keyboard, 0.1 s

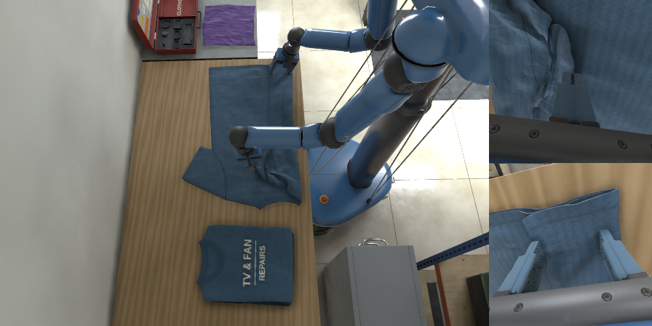R 115 1472 1078, -25 97 0, 97 25 1, 70. L -3 1428 615, 24 97 0, -97 24 -1, 2. Base. Camera 1499, -3 92 39, 100 3 0

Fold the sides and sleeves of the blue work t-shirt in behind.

L> d5 r10 w1 j2 x2
